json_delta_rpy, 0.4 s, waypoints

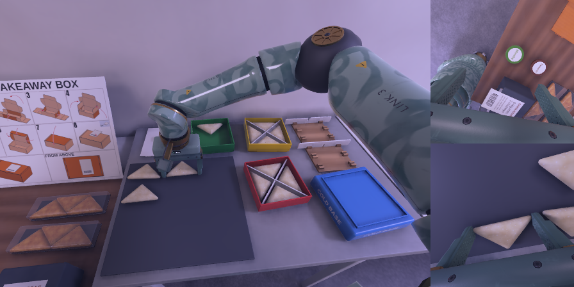R 527 -54 24, 0 1 -100, 24 97 1, 90. L 285 429 155, -1 -1 -100, 100 0 -1, 110. Base. Head -21 46. Camera 187 -28 470, 66 -25 -71, -35 -94 0

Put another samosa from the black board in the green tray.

{"right": {"position": {"x": -0.8, "y": -0.4, "z": 17.5}, "grip": 0.77}, "left": {"position": {"x": 0.0, "y": 0.1, "z": 0.0}}, "head": {"pan": 0.2, "tilt": 0.0}}
